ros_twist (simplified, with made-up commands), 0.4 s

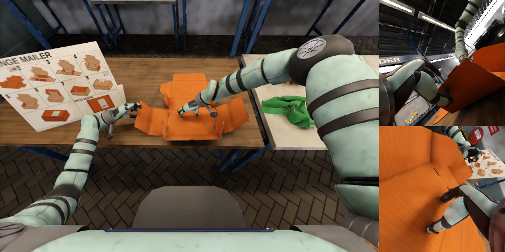R 520 2 814, 14 3 -99, -3 100 2, 68, tips 11 -4 104, 17 75 105, 4 78 105. L 493 219 882, 34 -80 -49, -19 45 -87, 23, tips 13 -15 90, 13 -65 91, 5 -37 62. Base. Head 0 50. Camera 137 1 1338, 52 0 -85, 0 -100 0

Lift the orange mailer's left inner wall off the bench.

right_twist: {linear: {x: 0.000, y: 0.000, z: 0.000}, angular: {x: 0.00, y: 0.00, z: 0.00}}
right_gripper: {position: 0.065}
right_thumb: {thumb_x: 0.000, thumb_y: 0.000, thumb_z: 0.000}
right_index: {index_x: 0.000, index_y: 0.000, index_z: 0.000}
right_middle: {middle_x: 0.000, middle_y: 0.000, middle_z: 0.000}
left_twist: {linear: {x: 0.006, y: -0.087, z: 0.036}, angular: {x: 0.55, y: 0.25, z: -0.01}}
left_gripper: {position: 0.026}
left_thumb: {thumb_x: 0.000, thumb_y: 0.005, thumb_z: 0.002}
left_index: {index_x: 0.000, index_y: 0.000, index_z: 0.000}
left_middle: {middle_x: 0.000, middle_y: 0.000, middle_z: 0.000}
cmd_vel: {linear: {x: 0.000, y: 0.000}, angular: {z: 0.000}}
head: {pan: 0.00, tilt: 0.00}
